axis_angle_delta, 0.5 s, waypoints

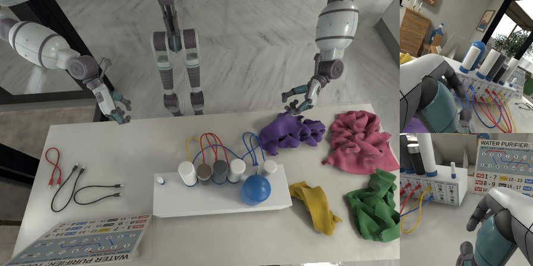R 460 -190 188, 0 49 -87, 100 -1 -1, 12, tips 24 35 133, 26 81 136, 9 55 93. L 476 479 189, 8 -90 -43, -98 -1 -18, 11, tips 24 -36 133, 26 -81 135, 9 -55 93. Base. Camera 952 131 970, -43 -2 -90, 6 100 -5

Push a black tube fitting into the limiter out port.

right position: 14.6 -7.9 -7.8; rotation: 1.00 -0.02 -0.07 8.3; gripper: 1.2; thumb: -0.1 0.0 0.0; index: 0.0 -0.1 0.0; middle: 0.0 0.0 0.0
left position: 0.0 0.0 0.0; gripper: 1.1; thumb: 0.0 0.0 0.0; index: 0.0 0.0 0.0; middle: 0.0 0.0 0.0
base: 0.0 0.0 0.0
